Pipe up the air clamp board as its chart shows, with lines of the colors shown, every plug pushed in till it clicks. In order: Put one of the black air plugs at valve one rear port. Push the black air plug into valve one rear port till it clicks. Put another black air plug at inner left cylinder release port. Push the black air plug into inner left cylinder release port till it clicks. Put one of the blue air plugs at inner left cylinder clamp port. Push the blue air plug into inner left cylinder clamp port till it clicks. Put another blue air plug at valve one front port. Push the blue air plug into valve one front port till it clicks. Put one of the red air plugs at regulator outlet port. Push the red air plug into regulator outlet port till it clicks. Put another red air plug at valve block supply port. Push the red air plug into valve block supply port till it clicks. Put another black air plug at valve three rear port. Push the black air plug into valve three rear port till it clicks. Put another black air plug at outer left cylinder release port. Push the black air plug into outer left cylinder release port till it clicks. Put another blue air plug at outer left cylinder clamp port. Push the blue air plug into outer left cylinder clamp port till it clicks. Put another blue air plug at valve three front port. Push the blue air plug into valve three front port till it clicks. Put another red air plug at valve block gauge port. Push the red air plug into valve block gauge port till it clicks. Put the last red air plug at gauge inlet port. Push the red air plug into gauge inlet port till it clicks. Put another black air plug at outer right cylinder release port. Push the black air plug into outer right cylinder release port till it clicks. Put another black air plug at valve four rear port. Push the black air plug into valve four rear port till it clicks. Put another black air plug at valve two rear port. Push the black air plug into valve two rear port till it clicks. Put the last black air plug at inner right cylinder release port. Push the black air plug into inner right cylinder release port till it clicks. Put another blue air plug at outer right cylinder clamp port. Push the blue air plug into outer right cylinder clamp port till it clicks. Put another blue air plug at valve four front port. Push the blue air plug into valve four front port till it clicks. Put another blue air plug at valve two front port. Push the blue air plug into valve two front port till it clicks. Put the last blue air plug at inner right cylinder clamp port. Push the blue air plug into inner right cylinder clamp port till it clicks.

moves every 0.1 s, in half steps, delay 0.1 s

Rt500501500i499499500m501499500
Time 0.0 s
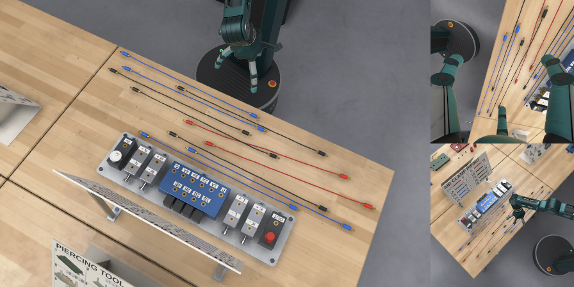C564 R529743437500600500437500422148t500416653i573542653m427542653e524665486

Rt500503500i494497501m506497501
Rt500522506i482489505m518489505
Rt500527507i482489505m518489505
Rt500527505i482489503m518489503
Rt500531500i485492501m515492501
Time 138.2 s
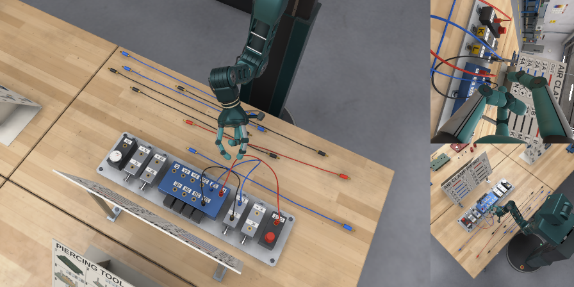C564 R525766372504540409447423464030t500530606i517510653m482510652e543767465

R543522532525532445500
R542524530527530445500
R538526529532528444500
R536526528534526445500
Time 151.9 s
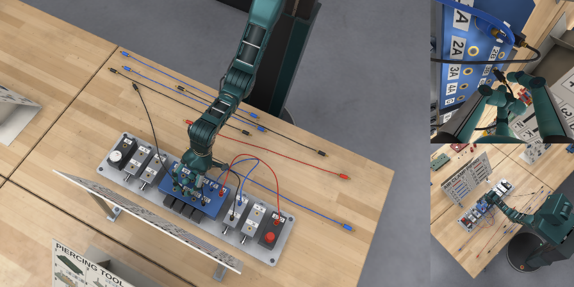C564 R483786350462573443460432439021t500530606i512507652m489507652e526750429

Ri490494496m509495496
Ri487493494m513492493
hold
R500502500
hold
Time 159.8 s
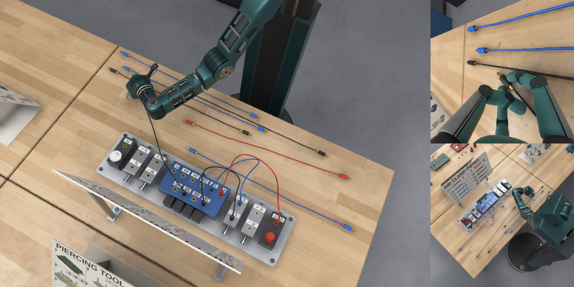C564 R429804461464574557539567437028t500530607i516509652m484509652e510754451

Ri503502502m499501503
Ri504502502m497502502
Ri492496500m508496500
Ri487493495m515492493
Rm513492493
Ri492497496m510495494
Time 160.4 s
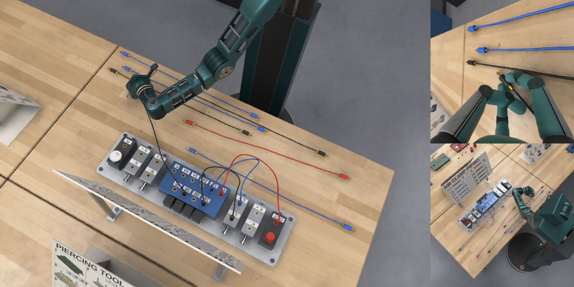C564 R429804461464574557540567437022t500530607i513508653m489507653e510754451

Ri492497497m510496495
Ri492497497m510496495
Rt500499499i492497497m510496495
hold
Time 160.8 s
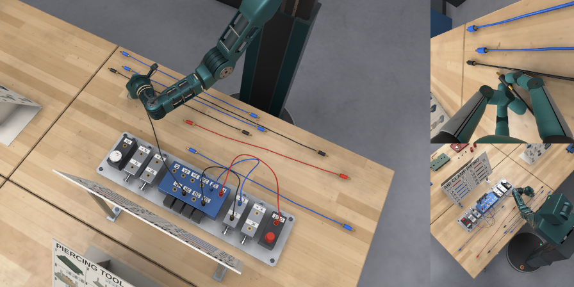C564 R429804461464574557540567437022t500529606i513508652m488507653e510754451

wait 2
R500500500
R500498500
hold
R500498500
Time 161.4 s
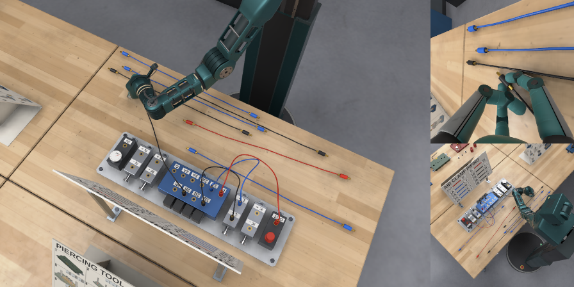C564 R429804461465574557540567437022t500529606i513508653m489507653e510754451

hold
Rt500500498
Ri492495498m509495496
Rt500500499i485491491m516491490
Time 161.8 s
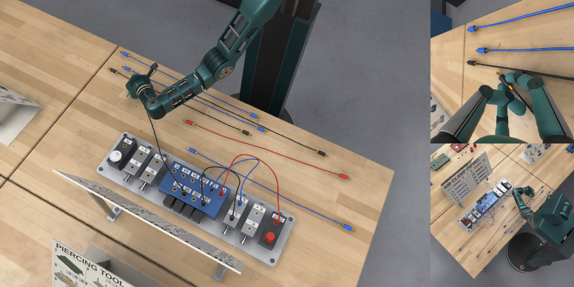C564 R429804461464574557540567437022t500529604i514508654m489506652e510754451

Rt500500501i484491491
Ri484491490m514492491
Rt500500502m513493492
hold
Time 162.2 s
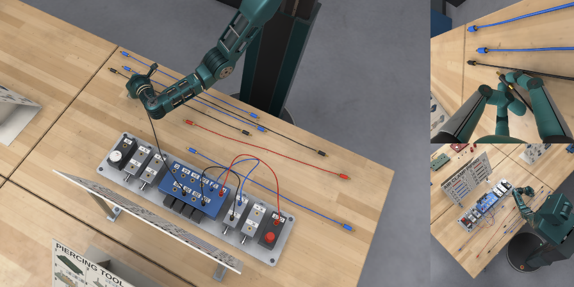C564 R429804461464574557540567437021t500529606i514508653m491505651e510754451

Ri483490490m512493493
hold
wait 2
R502486499
R506470493
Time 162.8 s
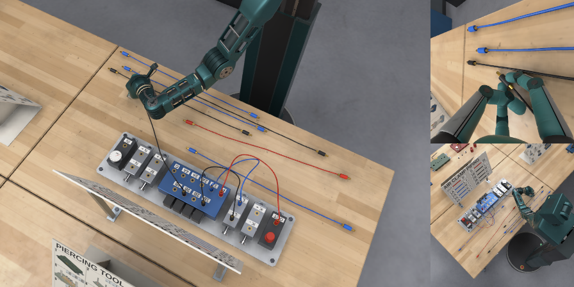C564 R429803461464574557540567437021t500529606i514508653m491505651e510754451

R513454483496500501500
R526446472489500501500
R548446459476498504500
R568454448463496506500
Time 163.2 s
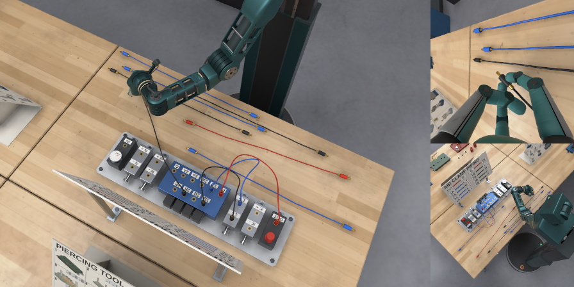C564 R435792455463579549539561432021t500529607i514508653m491505651e517758453

R585460440452494508500
R594468437446492506500
R598474436443492505500
R599478434441492505500
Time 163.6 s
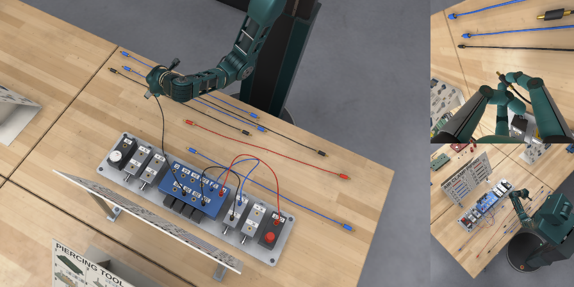C564 R454785441456589515541534415021t500529607i514508653m491505651e531764459

R599482434441492503500
R600484432444492501500
R598484429444492499500
R596484429444494499500
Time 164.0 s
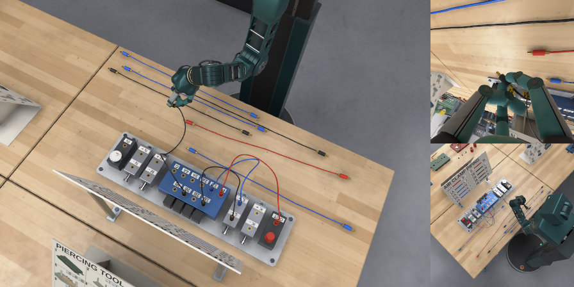C564 R475781425455586475546498411021t500529606i514508653m491505651e543767467

R594482428445494495500
R593482426446496493500
R588482420449498490500
R585482416452498487500
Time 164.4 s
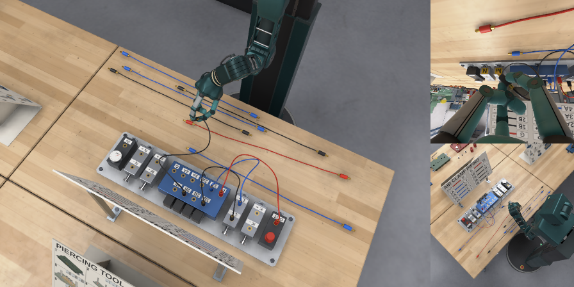C564 R495777408458571443548464420021t500529607i514508653m491505651e550768475

R581480410456500486500
R577480407459502485500
R569480401462504481500
R564480395467506478500
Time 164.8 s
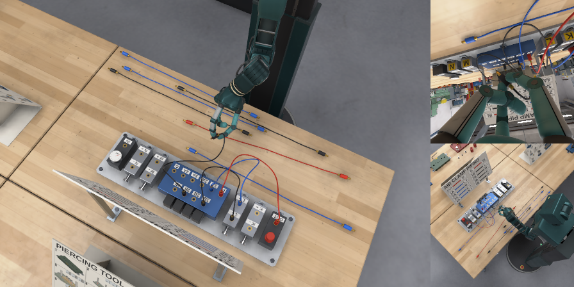C564 R511772389464555425541437434021t500529606i514508653m491505651e549768472

R557482391471510478500
R551484388475512477500
R546488384482512474500
R542494383487514472500
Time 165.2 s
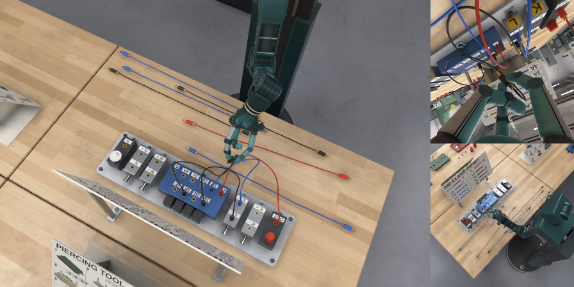C564 R523768365465547419524421444021t500529607i514508653m491505651e549766455

R541500381494516469500
R539508380498518468500
R536520383505518468500
R533534387509518467500
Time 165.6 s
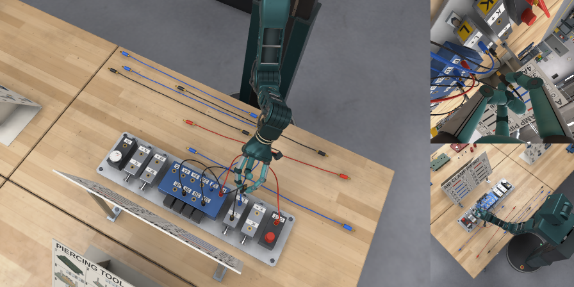C564 R531770340466553422499417444021t500529607i514508653m491505651e550756433

R527550402511518468500
R522564421510516472500
R513560454507510481500
R503546480505504491500
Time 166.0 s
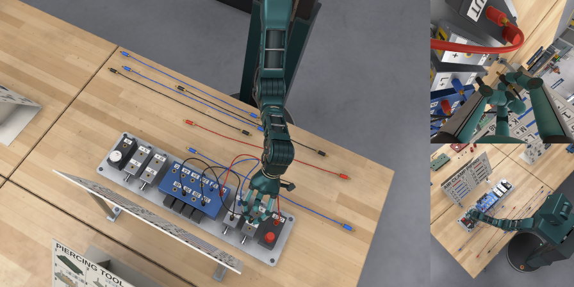C564 R537782323469564430477423440020t500529606i513508653m491505651e550745418

R499526498
R498510501
hold
hold
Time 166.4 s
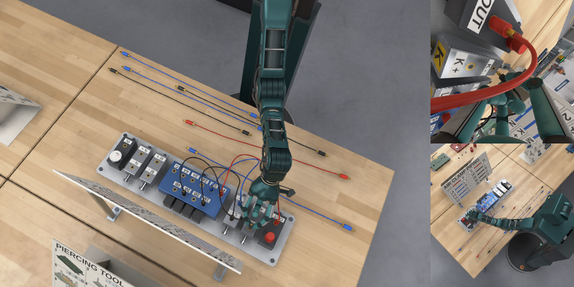C564 R536785323470565431476424439020t500529607i513508653m491505651e550745418

hold
R500500500
R500502500
R500508500
R499512502
R499514502499502502500
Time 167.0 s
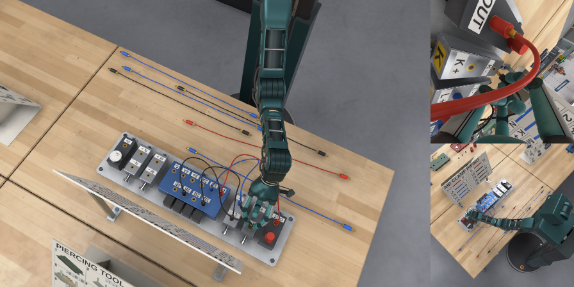C564 R536787323470565431476424439020t500529606i513508653m491505651e550745418

R500512500
R500510500
R500508500
R500506500
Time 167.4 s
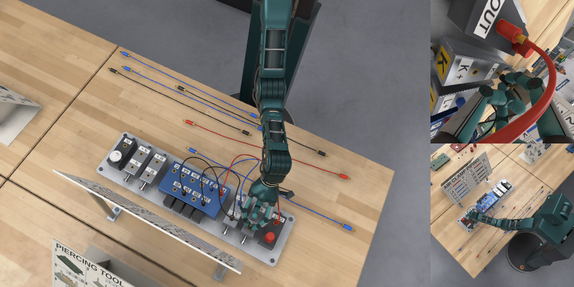C564 R536789323468565431476424440020t500529607i513508653m491505651e550745418

hold
hold
R500508500
R500512500
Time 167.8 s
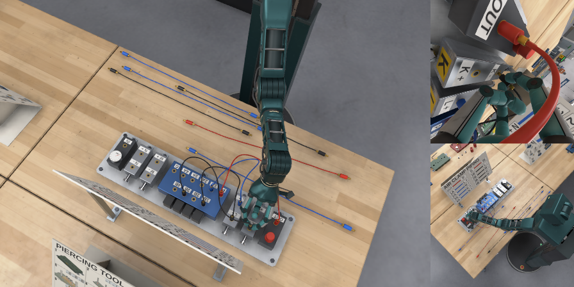C564 R536789323468565430476424440020t500529606i513507653m491505651e550745418

R499514502
R499514502
hold
hold
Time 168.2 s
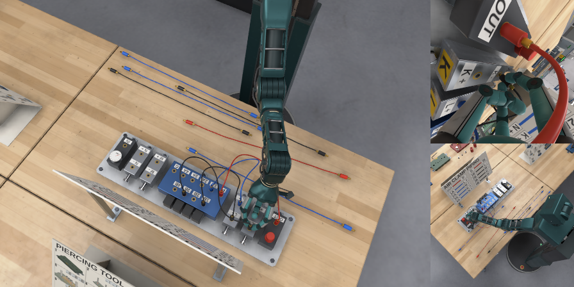C564 R536790323468564430476423440020t500529606i513507653m491505651e550746418

hold
hold
Rt500500497i503502500m495503499
Ri507504500m493504499
Ri508505499m492504499
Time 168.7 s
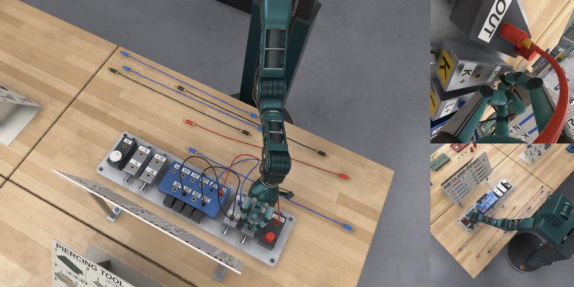C564 R536791323468564430476424440022t500529605i514508653m489506650e550746418

Rt500500501i507504500m491505500
Ri501500500m496502501
Ri497498500m499500502
Rt500500501
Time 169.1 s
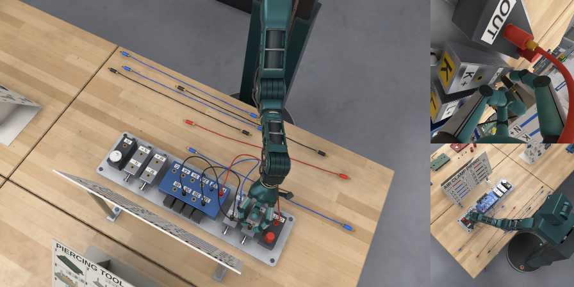C564 R536792323468565431476424440033t500529605i520512652m481511651e550746418

Rt500500501
Rt500500501m501499501
hold
R500500500
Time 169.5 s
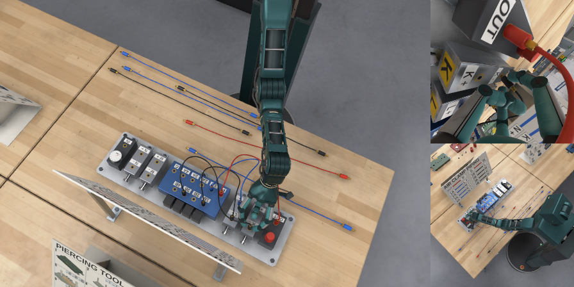C564 R536791323468565431476424440030t500529606i517510652m483510653e550746418

hold
R500498500501500498500
R499490496505498495500
R496480493510496492500
R496474493513496491500
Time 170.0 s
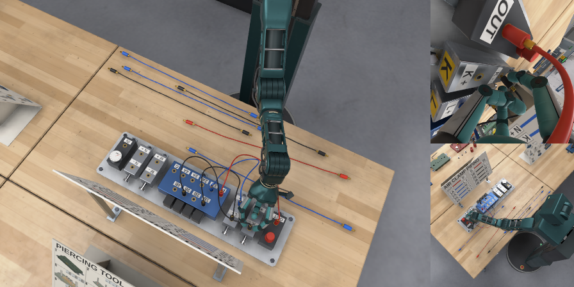C564 R536790323470567432475426438030t500529606i517510652m483510653e549743416

R498476493513496491500
R499484496
hold
hold
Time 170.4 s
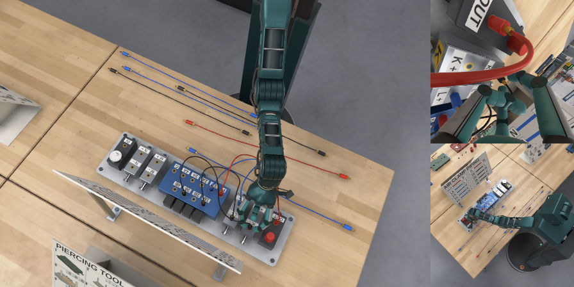C564 R536786322475573436473432432030t500529606i517510652m483510653e548739412

hold
Ri492496501m508495500
Ri490494498m511494497
Ri489493497m512493496
Ri490494496m509495496
